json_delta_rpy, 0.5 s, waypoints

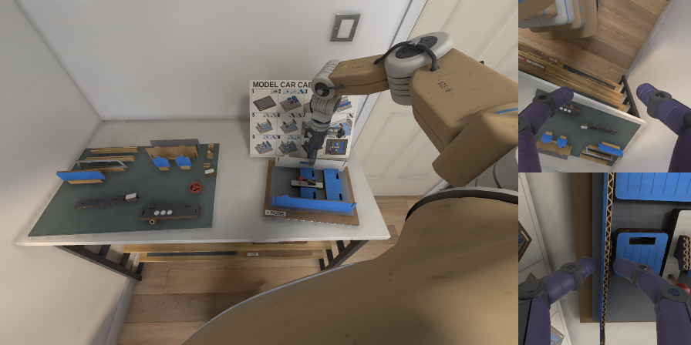R 419 -470 82, -3 4 -100, -79 61 5, 16, tips 0 -17 146, 0 16 147. L 180 297 503, 0 1 -100, 4 100 1, 60, tips 0 39 146, 0 -38 146. Base. Head -31 52. Camera 80 -40 651, 53 -32 -78, -52 -85 0

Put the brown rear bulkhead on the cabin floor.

{"right": {"position": {"x": -1.4, "y": -0.3, "z": 23.6}, "grip": 0.14, "index": {"index_x": 0.0, "index_y": 1.7, "index_z": 0.0}}, "left": {"position": {"x": 0.1, "y": 0.0, "z": 0.0}, "grip": 0.48, "thumb": {"thumb_x": 0.0, "thumb_y": 0.2, "thumb_z": 0.0}, "index": {"index_x": 0.0, "index_y": -0.3, "index_z": 0.0}}, "base": {"forward": -0.1, "left": -0.1, "turn_left": 0.0}}
